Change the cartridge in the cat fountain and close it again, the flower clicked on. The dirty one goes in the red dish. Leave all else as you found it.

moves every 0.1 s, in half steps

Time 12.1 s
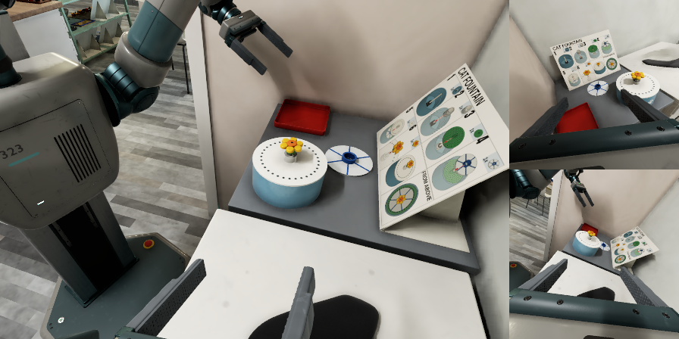C542 R501579293534541585593470478128e417610238 L517579454573547451442506418128e484496423

R497498500 L497498500
B497497505
B489488518
B478476536
B469465551
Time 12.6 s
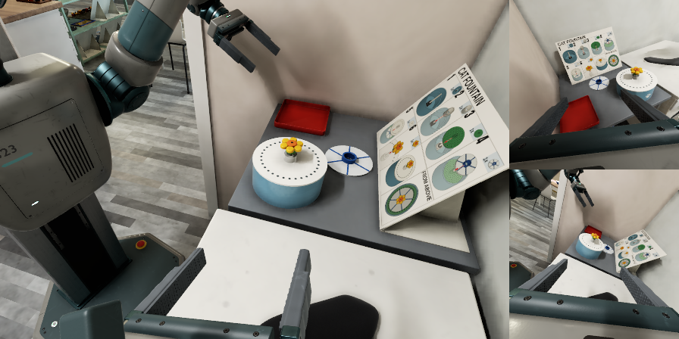C542 R499580301528541587594470484128e417610239 L505580462576548456448505415128e475495427

B463457561
B461454565
B463456564
B468463556
B476473542
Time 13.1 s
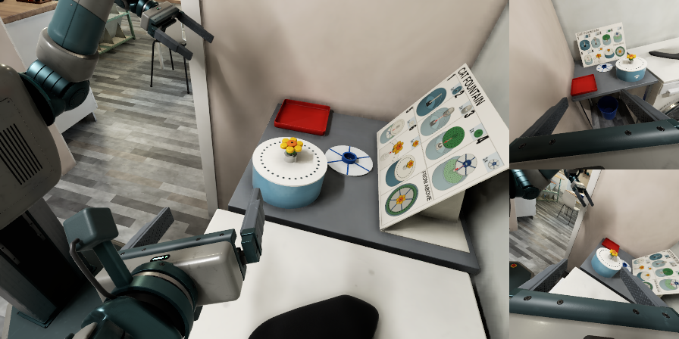C542 R485579320509541591595470504128e420610244 L456579479584547474467506406128e436496439

B486485524
hold
hold
hold
hold
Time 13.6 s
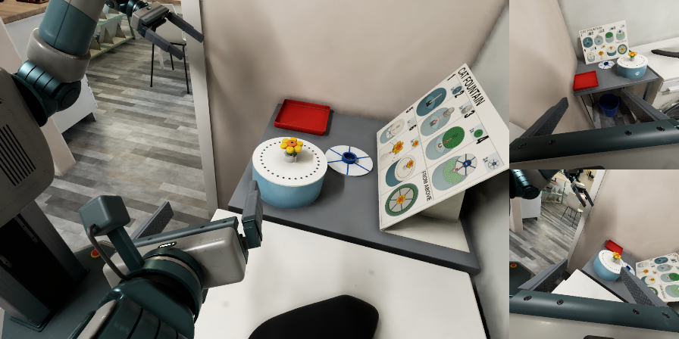C542 R485580323506541591595470507128e421610245 L452580481585548476470505405128e429496440

hold
hold
hold
hold
hold
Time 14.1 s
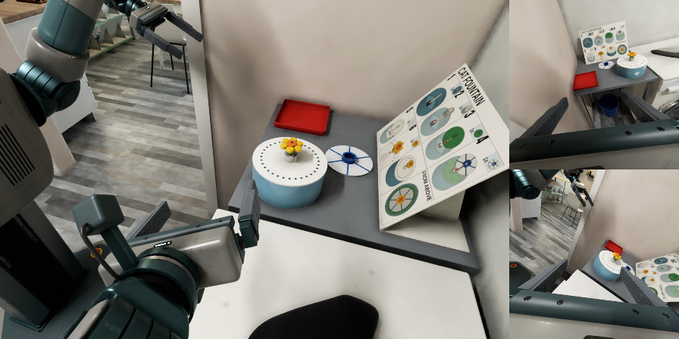C542 R484579323506541591595470507128e420610245 L451579481585547476470506405128e428496441

hold
hold
R504502508500504503460 L516502474500504500460e489486473
R512506520499508504460 L539506447500508503460e494484445
R522512534499512507460 L563510415502514504460e512492414
R528514541498516509462 L576512397502516507480
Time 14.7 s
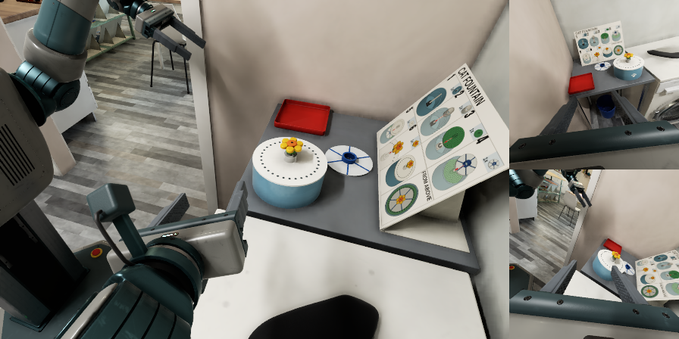C542 R486580326509541591596472503069e421611246 L457581473583548472465505406072e428494435

R534518549498518512500 L585516386502518507500
R538518555500520513500 L589516384502520507500
R538520558500522513500 L589516381501520506500
R539520559500522513500 L589516381501520506500e537538372
R538520560497522513500 L587516380501520506500e528542372
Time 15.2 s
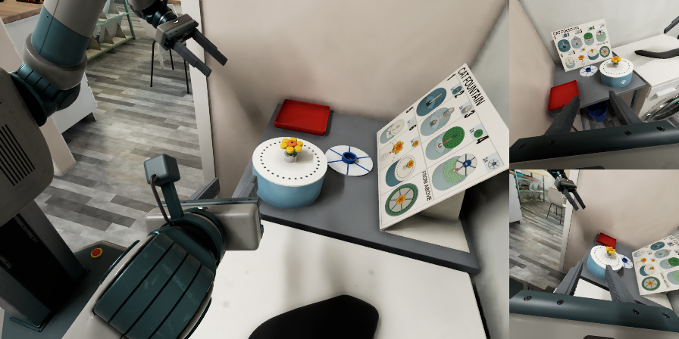C542 R494585337517543588598481490054e424612251 L476584450576553462453504412072e437499410

R538520560497522513500 L589516381502520504500e523544376
R539520559497524513500 L589516381502520504500e517548379
R539520559498524512500 L590514382502520504500e512548385
R538520558500524513500 L589514381501520506500e509550393
R538520558500522513500 L589514381501520506500e503546403
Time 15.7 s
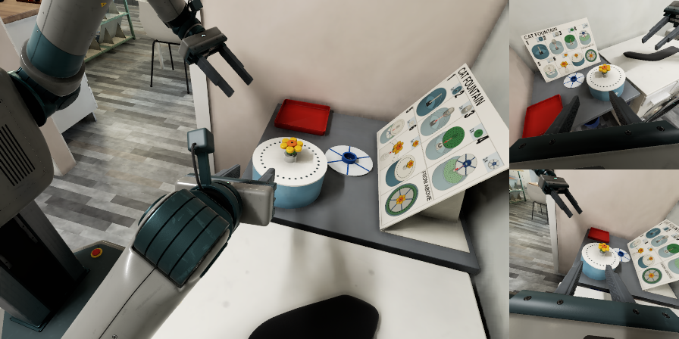C542 R502589349527547584596490475054e428611257 L494588427568556453441503419072e440508387

R537520559498522514500 L589514381501520506500e488526427
R538520558497522513500 L590514382501520506500e486520439
R535518555498520512500 L590512382502520504500e491524445
R531516550498520509500 L588510386500518503500
R526514540498516509500 L577510398500516503500e503530459
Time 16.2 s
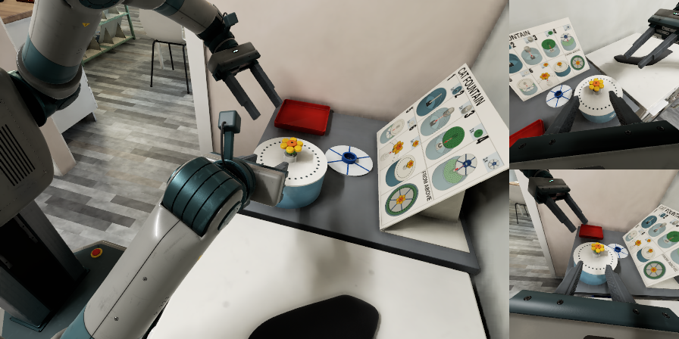C542 R510593360534551579593498462054e432610265 L512591404558560445431501428072e438513374

R520510529499512507500 L565508416500514503500e500510484
R510506519 L541502448e497496503
L520498473
R499498504500502500500
L501496498
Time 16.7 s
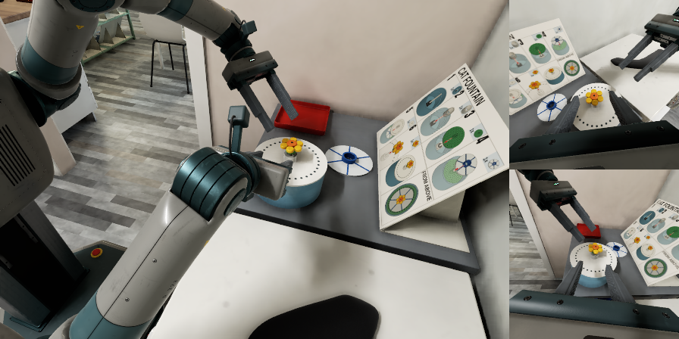C542 R512595363536552578591500458054e433609268 L519593395554560442427500432072e438514372

hold
hold
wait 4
R496496499 L494496501
hold
hold
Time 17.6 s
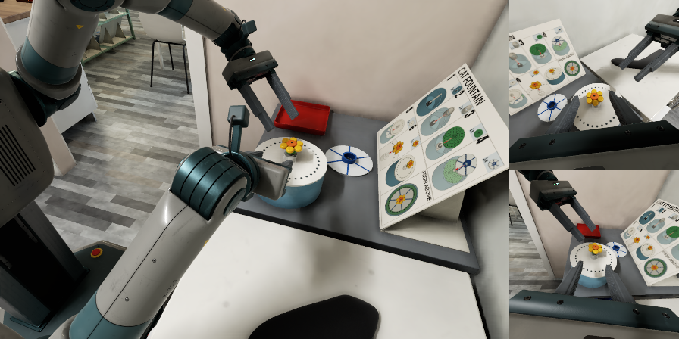C542 R512595363536552578591500458054e433609268 L519592395555560442427500432072e438513372

L497496500
hold
hold
R508522525 L509514489
R520546551 L519530477
R531574575 L531550466
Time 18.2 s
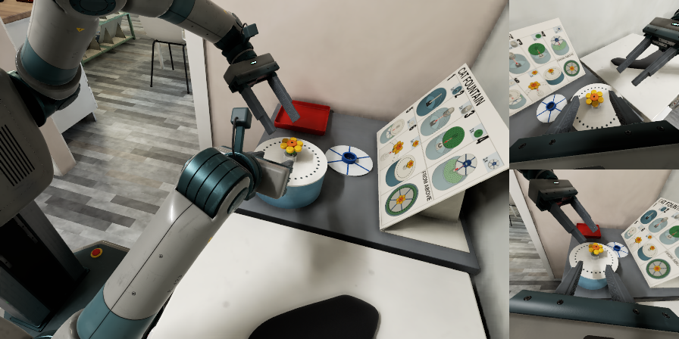C542 R513598367536552578591500458054e433610270 L520595393555560442427500432072e438515371

R536586582 L536558460
R527582564 L532556464
R515566541 L524546471e523534488
R505542519 L513530482
hold
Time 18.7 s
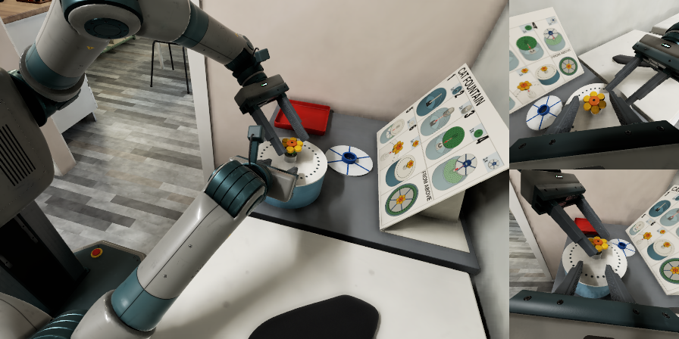C542 R518612377535552578591500458054e434617280 L526604388555560442427500432072e443522368

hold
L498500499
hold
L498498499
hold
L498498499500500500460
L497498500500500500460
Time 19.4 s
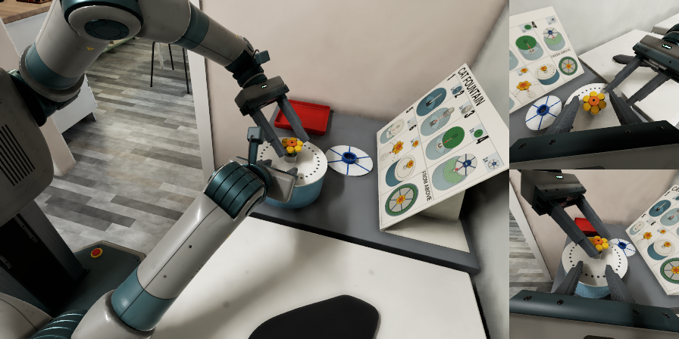C542 R518613378536552578591500458054e434618280 L526605387555560442427500432068e443522368

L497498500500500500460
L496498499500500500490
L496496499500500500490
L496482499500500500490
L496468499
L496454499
